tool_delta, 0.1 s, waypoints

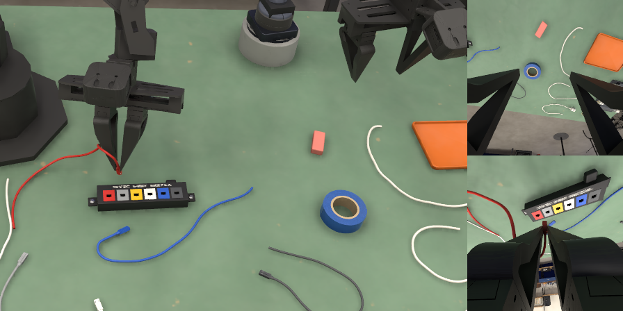R -50 658 580, 2 87 -49, 99 -8 -10, 5. L 270 532 669, 3 100 -3, 93 -2 37, 66. Camera 1528, 11 73 68, 99 -15 0

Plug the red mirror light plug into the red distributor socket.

R494497503496493487495 L500500499500500500500
